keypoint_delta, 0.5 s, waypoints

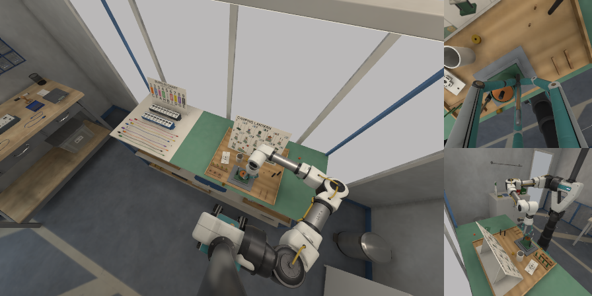R 186 1028 328, 0 100 0, 9 0 -100, 8, tips 0 -11 198, 10 6 199, -8 5 199. Base. Camera 1136, 0 88 48, 100 0 0

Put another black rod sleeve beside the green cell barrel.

R499504499500500506501500497t500497500i502501500m498501500 B500500500
